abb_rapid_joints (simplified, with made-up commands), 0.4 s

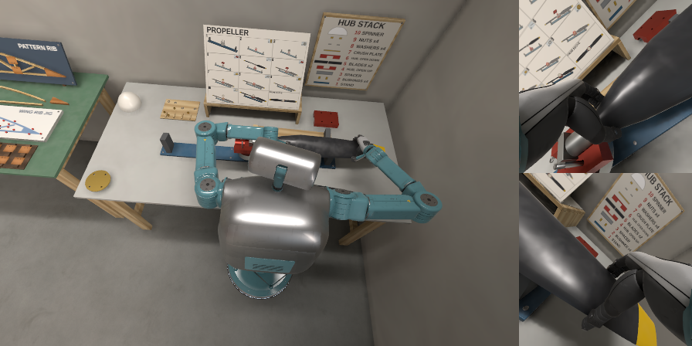R joints 52 93 -59 119 45 -33 50, 494 -430 143, 26 0 -97, 97 3 26, 86, tips 15 -10 124, 21 94 126, 4 88 125. L joints 90 19 -87 111 47 -94 91, 483 17 141, -4 -1 -100, -100 -2 4, 41, tips 16 -16 124, 22 -72 125, 4 -72 125. Torso joints 275. Base. Camera -271 63 1199, 47 0 -88, 8 -100 4
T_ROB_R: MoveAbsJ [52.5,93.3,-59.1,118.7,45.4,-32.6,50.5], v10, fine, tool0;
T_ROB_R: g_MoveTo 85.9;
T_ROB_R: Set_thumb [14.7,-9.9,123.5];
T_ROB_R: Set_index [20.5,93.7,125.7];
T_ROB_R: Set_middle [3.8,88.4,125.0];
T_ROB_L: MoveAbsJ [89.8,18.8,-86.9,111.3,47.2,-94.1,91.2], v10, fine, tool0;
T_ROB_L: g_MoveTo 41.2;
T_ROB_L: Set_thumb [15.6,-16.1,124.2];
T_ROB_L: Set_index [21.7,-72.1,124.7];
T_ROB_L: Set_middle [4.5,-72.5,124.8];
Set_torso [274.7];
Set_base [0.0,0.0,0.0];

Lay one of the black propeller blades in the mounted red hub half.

T_ROB_R: MoveAbsJ [51.8,93.2,-59.8,118.3,43.8,-31.9,51.8], v20, fine, tool0;
T_ROB_R: g_MoveTo 71.0;
T_ROB_R: Set_thumb [18.0,24.1,127.6];
T_ROB_R: Set_index [20.1,70.7,126.0];
T_ROB_R: Set_middle [3.8,77.3,125.0];
T_ROB_L: MoveAbsJ [89.1,18.3,-87.5,111.1,46.1,-94.0,91.8], v20, fine, tool0;
T_ROB_L: g_MoveTo 26.2;
T_ROB_L: Set_thumb [19.6,-54.0,112.2];
T_ROB_L: Set_index [20.1,-50.6,118.8];
T_ROB_L: Set_middle [3.9,-59.5,120.9];
